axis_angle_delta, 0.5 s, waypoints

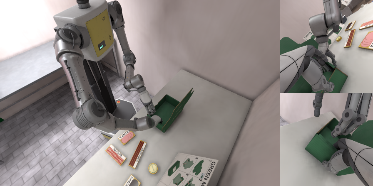R 567 -235 825, 11 -3 -99, 32 95 0, 4, tips 19 52 131, 25 72 135, 6 72 134, -11 72 131. L 493 -173 918, 29 -6 -96, -66 71 -24, 69, tips 12 -9 134, 25 -93 136, 7 -94 136, -12 -94 132. Base. Camera 655 -650 1723, -27 58 -77, 93 37 -5

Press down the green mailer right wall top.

right position: 0.0 0.0 0.0; rotation: -0.82 0.13 -0.55 0.1; gripper: 0.0; thumb: -0.6 2.0 -1.1; index: -0.2 -1.5 -0.5; middle: 0.0 -0.9 -0.3; ring: 0.0 -0.3 -0.1
left position: 0.2 0.2 -0.3; gripper: 6.9; thumb: 0.0 0.0 0.0; index: 0.0 0.1 0.0; ring: 0.0 0.1 0.0
base: 0.0 0.0 0.0
